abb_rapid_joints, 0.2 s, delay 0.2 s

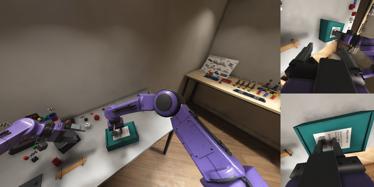R joints 113 -6 40 73 -26 -64 67, 537 12 81, 1 0 -100, 3 -100 0, 36. L joints 102 67 68 96 -19 -71 32, 517 219 189, 3 -74 -67, 2 -67 75, 94. Torso joints 806. Base. Camera 132 -26 689, 78 -24 -58, -30 -95 0
T_ROB_R: MoveAbsJ [113.4,-5.6,39.9,72.6,-26.4,-63.7,67.2], vmax, fine, tool0;
T_ROB_R: g_MoveTo 35.6;
T_ROB_L: MoveAbsJ [102.0,66.8,68.2,96.2,-19.0,-70.7,31.9], vmax, fine, tool0;
T_ROB_L: g_MoveTo 93.7;
Set_torso [806.4];
Set_base [0.0,0.0,0.0];

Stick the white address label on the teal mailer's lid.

T_ROB_R: MoveAbsJ [116.4,-4.0,40.5,75.2,-25.1,-65.1,67.3], vmax, fine, tool0;
T_ROB_R: g_MoveTo 35.8;
T_ROB_L: MoveAbsJ [102.2,67.0,68.2,96.5,-19.2,-70.6,32.1], vmax, fine, tool0;
T_ROB_L: g_MoveTo 94.0;
Set_base [-0.1,0.0,0.0];
